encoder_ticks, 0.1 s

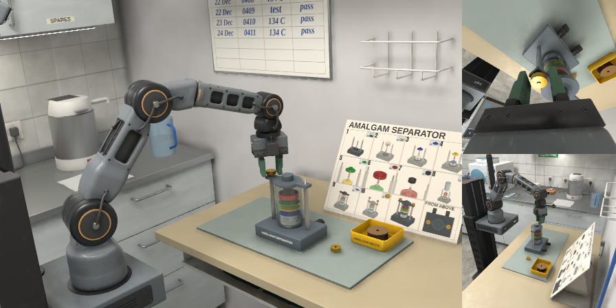R joints 15 30 78 0 72 110, 561 -132 198, 0 0 -100, 82 -57 0, 35. Torso joints 536. Base. Camera -457 -1121 690, 63 72 -29, 73 -68 -9
2216,2386,2936,2047,2870,3300,35,536,0,0,2048

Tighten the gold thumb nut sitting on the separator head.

2216,2386,2935,2047,2871,2959,35,536,0,0,2048
